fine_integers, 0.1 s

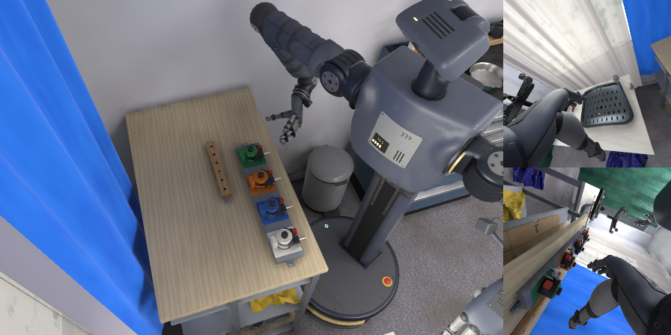R 138 -397 128, 91 -26 -31, 28 96 0, 96, tips 15 -12 123, 21 105 124, 4 106 125, -12 107 121, -27 101 104. L 379 360 407, 0 0 -100, -100 0 0, 96, tips 15 12 123, 21 -106 124, 4 -106 125, -13 -107 122, -28 -104 102. Base. Camera 809 235 1199, -38 -43 -82, -75 66 0
13824,-39748,12763,2638,18704,-1913,9600,1462,-1202,12304,2108,10534,12435,374,10645,12538,-1238,10655,12146,-2716,10105,10397,37946,35997,40735,22217,-22199,-10,9600,1509,1200,12308,2106,-10567,12423,400,-10621,12529,-1251,-10688,12155,-2812,-10439,10221,0,0,0

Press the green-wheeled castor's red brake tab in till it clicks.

done
